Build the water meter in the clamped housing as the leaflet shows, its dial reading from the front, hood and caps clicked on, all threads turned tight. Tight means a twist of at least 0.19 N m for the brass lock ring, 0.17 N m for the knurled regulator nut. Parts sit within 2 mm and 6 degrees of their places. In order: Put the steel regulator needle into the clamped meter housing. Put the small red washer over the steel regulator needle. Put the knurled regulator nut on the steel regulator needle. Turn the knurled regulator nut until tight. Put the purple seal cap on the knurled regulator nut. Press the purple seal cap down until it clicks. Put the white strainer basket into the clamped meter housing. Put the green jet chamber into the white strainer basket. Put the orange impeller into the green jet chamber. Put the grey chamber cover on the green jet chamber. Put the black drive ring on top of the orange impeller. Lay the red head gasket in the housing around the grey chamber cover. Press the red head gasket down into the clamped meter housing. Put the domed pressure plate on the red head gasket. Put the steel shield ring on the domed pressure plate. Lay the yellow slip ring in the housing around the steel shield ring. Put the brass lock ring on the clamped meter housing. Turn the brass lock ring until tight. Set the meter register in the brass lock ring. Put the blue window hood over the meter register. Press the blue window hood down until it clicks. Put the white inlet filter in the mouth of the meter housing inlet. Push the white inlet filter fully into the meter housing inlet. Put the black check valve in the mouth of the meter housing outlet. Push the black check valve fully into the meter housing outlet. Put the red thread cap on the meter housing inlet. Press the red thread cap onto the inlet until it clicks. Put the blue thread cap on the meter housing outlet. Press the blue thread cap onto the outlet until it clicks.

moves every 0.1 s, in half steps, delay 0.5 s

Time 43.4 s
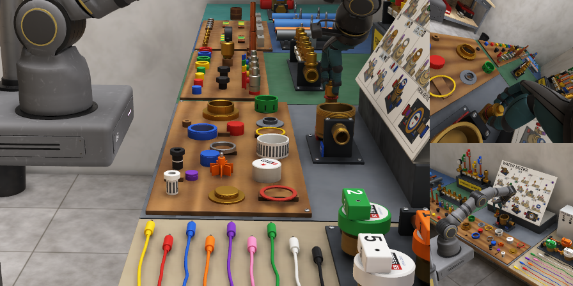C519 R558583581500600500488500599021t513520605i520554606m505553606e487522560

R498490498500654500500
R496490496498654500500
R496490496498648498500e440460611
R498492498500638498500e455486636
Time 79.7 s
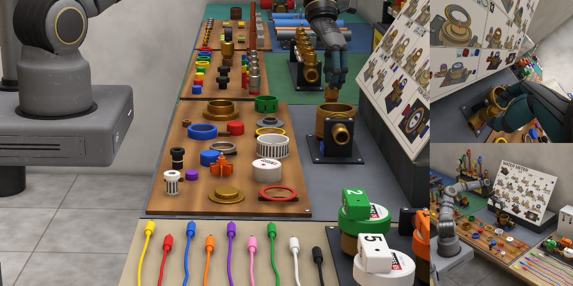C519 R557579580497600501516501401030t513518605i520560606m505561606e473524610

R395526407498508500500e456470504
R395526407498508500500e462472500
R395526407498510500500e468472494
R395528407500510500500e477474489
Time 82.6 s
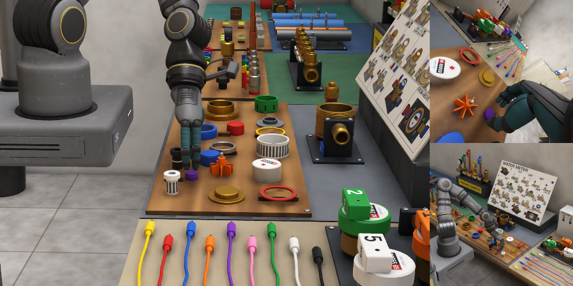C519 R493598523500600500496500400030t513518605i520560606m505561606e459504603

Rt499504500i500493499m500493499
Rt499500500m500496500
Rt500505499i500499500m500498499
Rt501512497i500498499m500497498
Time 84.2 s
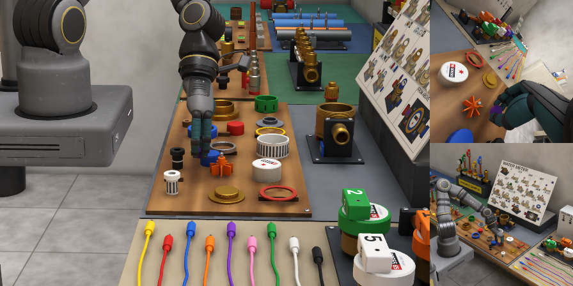C519 R497594527493600500496500400013t513525604i520551605m505552605e459505605

R613474598501500512500
R609472598502500492500
R607472597501500476500
R605470597500500468500
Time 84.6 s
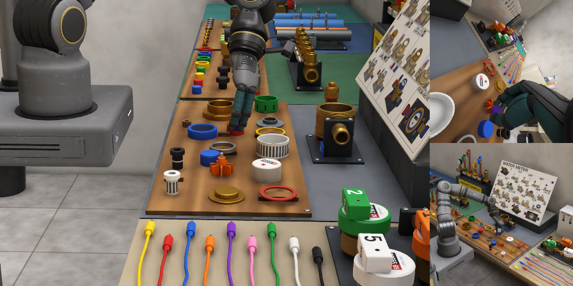C519 R513587541475597500496499400013t513525604i520551605m505552605e463511609

R605472595500500466500
R605472597500500464500
R603472593500500464500
R594474585500500466500
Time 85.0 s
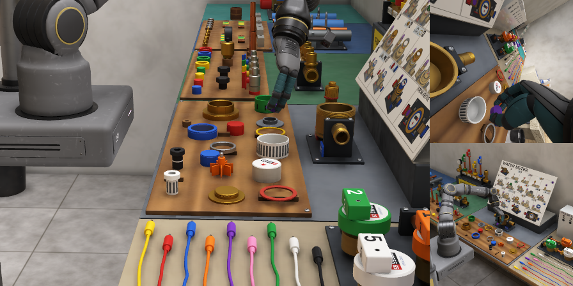C519 R530583556469595501496499400013t513525604i520551605m505552605e471519608

R567482561499500476500
R538490536
hold
hold
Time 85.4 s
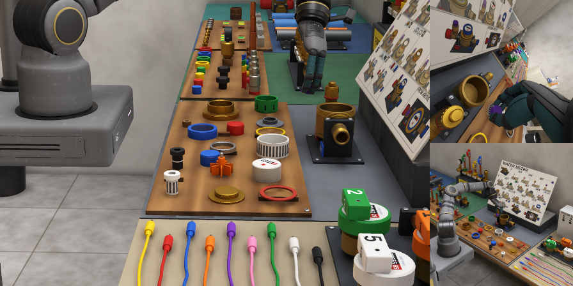C519 R547579571487599500496500400013t513525604i520551605m505552605e474523608

R502498500502500498500
hold
hold
hold
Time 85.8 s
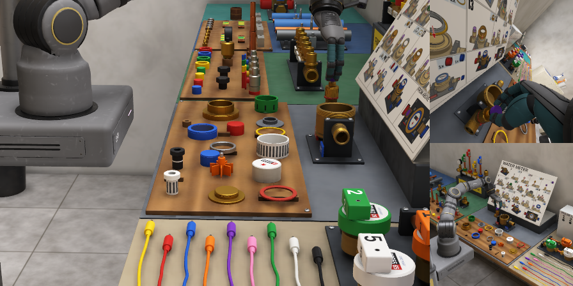C519 R557576580499600499496499400013t513525604i520551605m505552605e478527606

R500500498
R500502498498500494500
R500506498497500490500
R500508498
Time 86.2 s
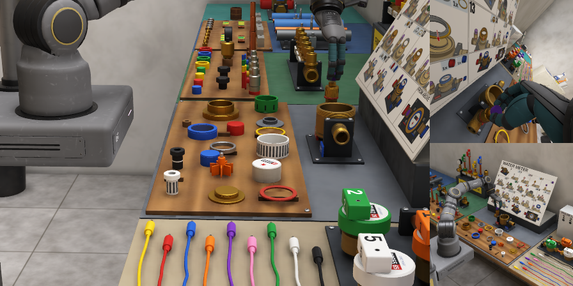C519 R558576581500600500496500400013t513525604i520551605m505552605e478528606

R498512498496500494500
R498512498t501511497i499494498m500494498
R500510498t500503500i500499500m500499500
R500506498t500499500i500501500m500501500
R500504498t500499500i500502500m500501500
Rt500499500i500502500m500502500
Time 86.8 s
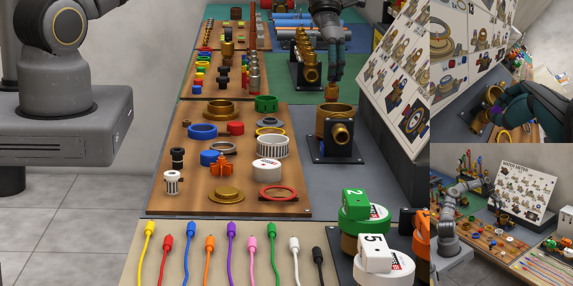C519 R558577581504600499496499400013t513525604i520551605m505552605e476527608

Rt500498500i500502500m500502500
Rt500496500i500503500m500504500
Rt500497500i500504500
Rt500499500
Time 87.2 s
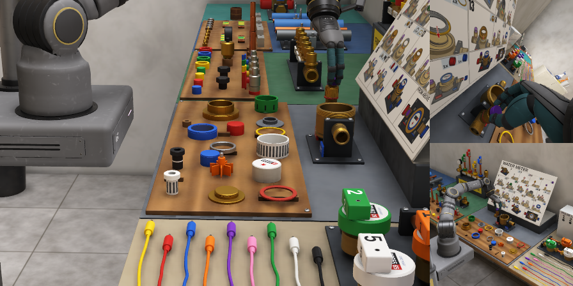C519 R558578581505600498496498400016t513524605i520552606m505553606e476528609

hold
Ri500501500
hold
hold
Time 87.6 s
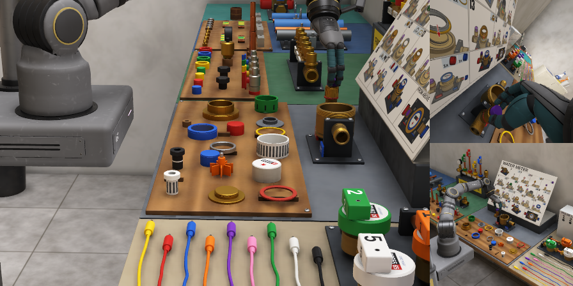C519 R558579581505600498496498400021t513522605i520554605m505556606e476528609

hold
hold
hold
R498498498
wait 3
R500488496502500506500
R502478494503500510500t500504500i500497500m501496500
R502476494t500506500i500494500m501494500
R500484496504500506500t500506500m500494500
Rt500506500i500494500m500494500
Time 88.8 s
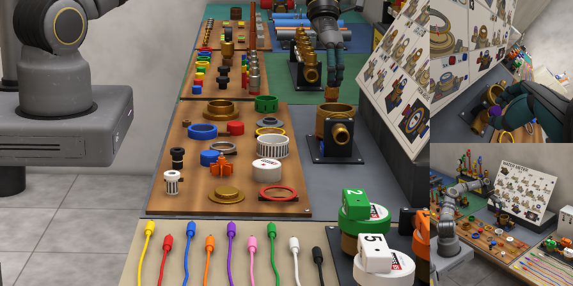C519 R558579581505600498496498400025t513520605i520558605m505558606e476528609

Rt500505500i500494500m500494500
Rt500505500i500494500m500494500
Rt500506500i500494500m500494500
Rt500506499i500494499m500494499
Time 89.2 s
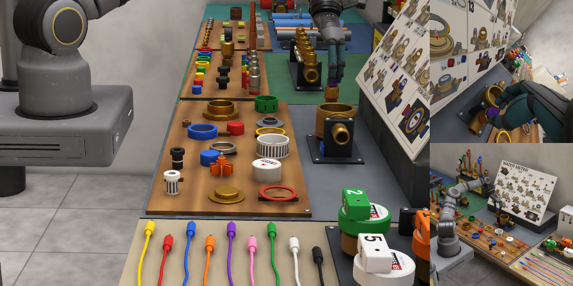C519 R558576580501600499496499400019t513523605i520555606m506555606e477527607

Rm500498499
Rt500505498i499497499m500497498
R500500498t501510496i498495498m499495497
R500506498
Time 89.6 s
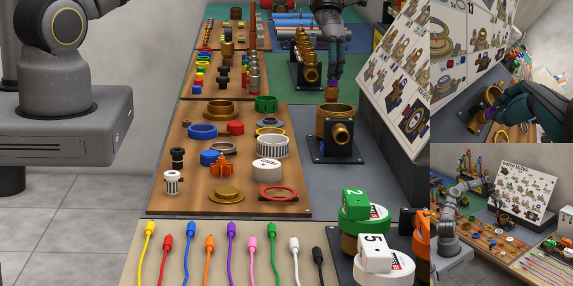C519 R558576580500600500496500400005t513530605i520548606m506547606e478527606

R500512498t500502500i500499500m500498500
R500516498m500499500
R500518498
R500522498t501508497i499496498m500496498
R500528498t502514494i498493497m499493496
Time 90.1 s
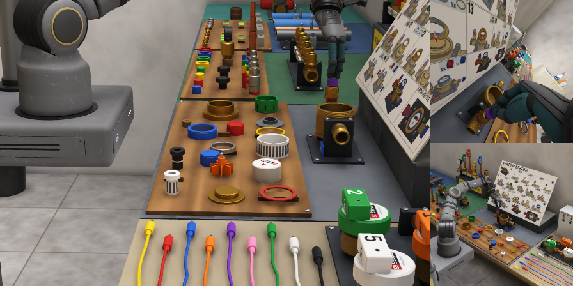C519 R558576580500600500496500400000t513536604i520542605m505542605e478527606

Rt502515493
hold
Rt502514494
hold
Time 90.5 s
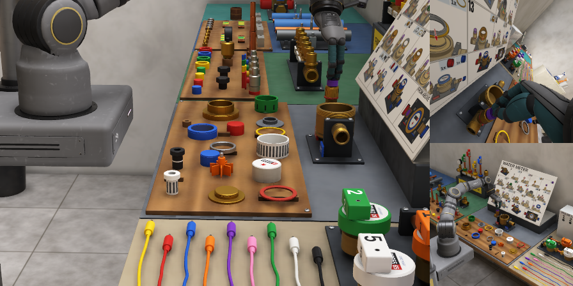C519 R558577580500600500496500400000t513536604i520542605m505542605e478527606

hold
R500502500502498502500t501510496i499498499m500498498
R498482496502494502500t500491501i502513502m501514502
R481478479500484502500t500471502i503529502m501531503
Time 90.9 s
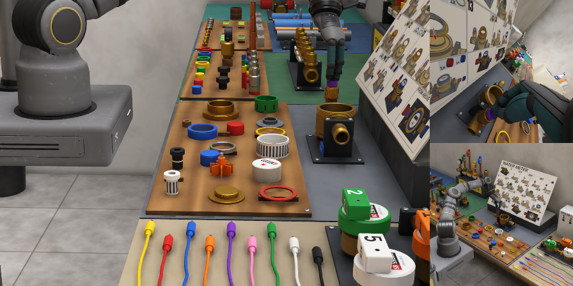C519 R558577580501600500496500400000t513537603i520541605m504540604e478527606

R458480456500472502500t500464501i501534501m501532502e440446531
R435502437500464500500t500472500i500526499m501525499
R420530426500458500500i498513498
R412552419500458500500
R408564417498458502500
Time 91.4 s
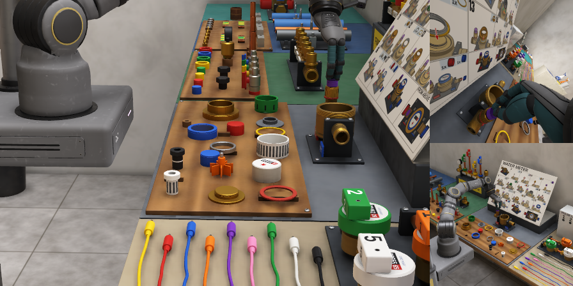C519 R558576580501600500497500400001t512534604i520547606m504548605e477527607

R408570415498460502500
R410570415498462502500
R418564424500466502500
R431554436500470500500
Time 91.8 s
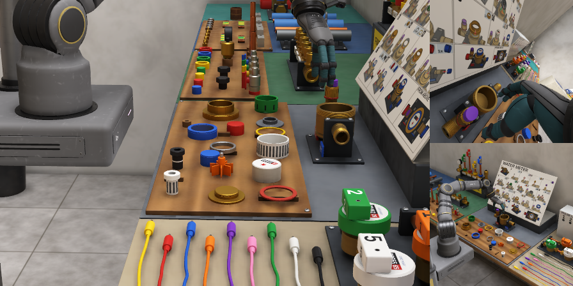C519 R549577571501600500516500401064t512501605i521578606m506578605e467518611

R452536458500480500500
hold
hold
hold
